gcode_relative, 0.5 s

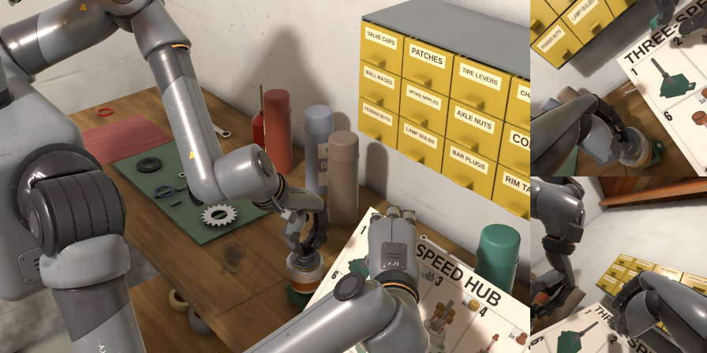R 472 -359 1131, 62 55 -56, 40 39 83, 12, tips 17 32 124, 25 61 124, 6 61 124, -14 61 121. L 451 -198 1031, 1 -1 -100, -100 -8 -1, 22, tips 17 -28 123, 25 -66 124, 6 -66 125, -13 -40 67. Base. Camera -139 -918 1780, 48 68 -54, 80 -60 -5

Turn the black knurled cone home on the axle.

T2 G91 G1 X-0.4 Y0.2 Z-0.4 A0.0 B0.3 C31.0 S20.9
